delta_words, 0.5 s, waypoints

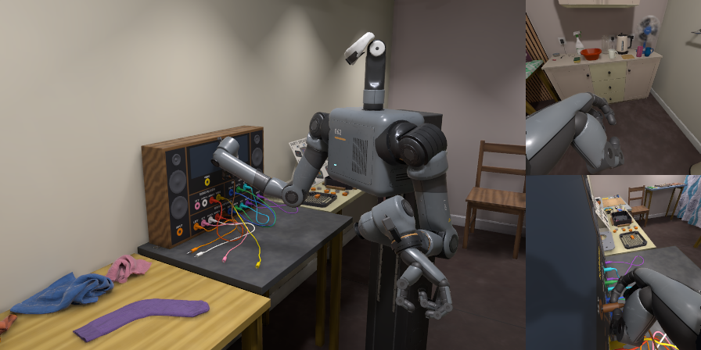R -166 484 1853, -51 77 37, 81 29 51, 0, tips 12 37 106, 25 56 109, 6 45 63, -14 43 57. L 311 490 756, -35 84 -42, -88 -13 46, 11, tips 18 -27 108, 26 -65 109, 6 -44 75, -13 -40 67. Base. Camera 702, 0 25 97, 100 1 0

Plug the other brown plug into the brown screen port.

R left 16 up 3 away 2 tipaway 1 cw 2 tipleft 1t508520489i498479485m500500500r500499500 L left 1 tipaway 0 close 1t500500500i500500500m500500500r500500501 B500500500
